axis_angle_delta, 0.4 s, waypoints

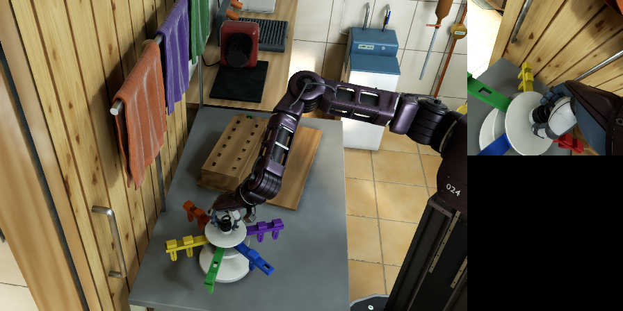R 514 -410 157, -1 0 -100, 44 -90 -1, 37, tips 12 15 104, 20 64 105, 5 64 105, -9 34 54, -19 34 49. Base. Camera 1052 212 1093, -51 -57 -65, -75 66 2

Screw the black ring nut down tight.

position: 0.0 -0.1 0.1; rotation: 0.00 0.00 1.00 47.3; thumb: 0.0 0.0 0.0; index: 0.0 -0.1 0.0; middle: 0.0 0.1 0.0; ring: 0.0 -0.1 0.2; little: 0.1 0.0 0.1
